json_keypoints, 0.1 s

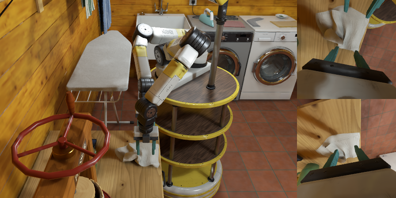R -76 485 77, -31 31 -90, -70 -71 0, 60. L -172 586 90, 4 -5 -100, -70 -71 0, 60. Camera -846 1279 986, 59 -61 -53, -72 -70 1
{"right": {"points": [-38.2, 448.7, 184.9, -47.6, 514.0, 76.9, -103.9, 456.9, 77.1]}, "left": {"points": [-177.2, 591.6, 209.6, -199.9, 557.3, 90.0, -144.0, 614.2, 89.7]}}

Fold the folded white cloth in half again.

{"right": {"points": [-27.4, 454.3, 203.3, -36.8, 519.4, 95.3, -93.2, 462.4, 95.6]}, "left": {"points": [-169.5, 606.7, 232.9, -192.0, 572.3, 113.3, -136.1, 629.2, 113.0]}}
